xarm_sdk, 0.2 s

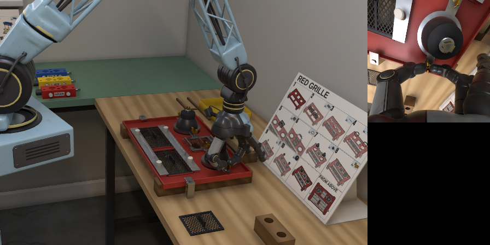R 604 -221 25, 0 0 -100, 100 1 0, 6, tips 0 -18 158, 30 116 164, 0 12 160, -30 116 164. Camera -332 -1118 728, 59 70 -41, 78 -62 6
arm.set_servo_cartesian([603.7, -220.6, 25.2, 179.9, 0.3, 90.4])
arm.set_gripper_position(36)
arm.move_thumb(0.0, -17.5, 158.1)
arm.move_index(30.3, 115.7, 163.9)
arm.move_middle(0.0, 12.3, 160.1)
arm.move_ring(-30.3, 115.9, 163.8)

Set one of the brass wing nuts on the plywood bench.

arm.set_servo_cartesian([603.7, -220.5, 24.7, 179.9, 0.3, 90.4])
arm.set_gripper_position(0)
arm.move_thumb(0.0, -14.4, 157.1)
arm.move_index(30.3, 111.2, 167.2)
arm.move_middle(0.0, 8.6, 159.0)
arm.move_ring(-30.3, 111.4, 167.1)
